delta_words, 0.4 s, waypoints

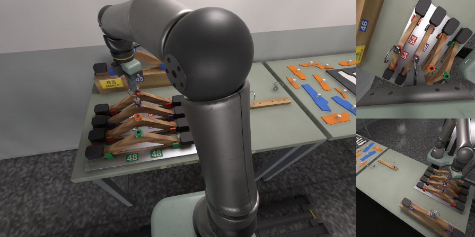R -170 397 460, 0 100 0, 71 0 -71, 4. Base. Camera 626, 0 79 62, 100 0 0

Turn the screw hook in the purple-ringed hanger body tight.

R right 1 down 1 away 1 cw 51 close 4 B500500500
